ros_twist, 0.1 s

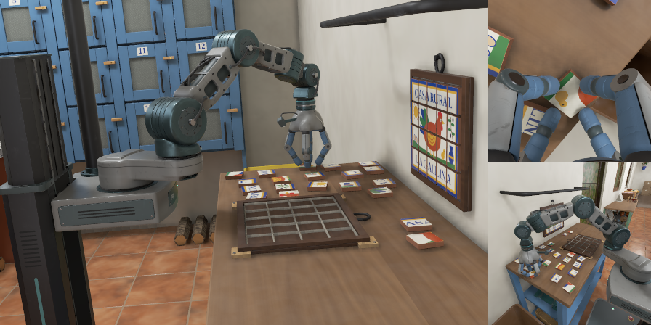R 567 261 849, 0 0 -100, 22 97 0, 41, tips 0 -30 157, 30 0 157, 0 30 157, -30 0 157. Base. Camera 354 -1337 1224, 1 97 -22, 100 -3 -8

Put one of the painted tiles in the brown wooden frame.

twist: {linear: {x: 0.000, y: 0.001, z: -0.009}, angular: {x: 0.00, y: 0.00, z: 0.00}}
gripper: {position: 0.041}
thumb: {thumb_x: 0.000, thumb_y: 0.000, thumb_z: 0.000}
index: {index_x: 0.000, index_y: 0.000, index_z: 0.000}
middle: {middle_x: 0.000, middle_y: 0.000, middle_z: 0.000}
ring: {ring_x: 0.000, ring_y: 0.000, ring_z: 0.000}
cmd_vel: {linear: {x: 0.000, y: 0.000}, angular: {z: 0.00}}
